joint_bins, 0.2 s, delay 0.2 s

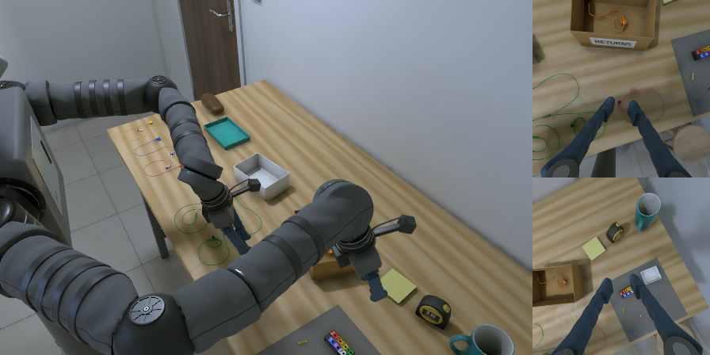R joints 105 62 -106 85 -118 85 -170, 637 -474 216, 33 -7 -94, -20 -98 0, 34. L joints 85 -4 -95 91 -143 98 -132, 474 -175 116, 29 -10 -95, -33 -94 0, 27. Camera 259 -847 917, 30 70 -64, 91 -42 -4

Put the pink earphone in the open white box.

128 128 128 128 128 128 128 70 124 123 124 123 122 132 148 74
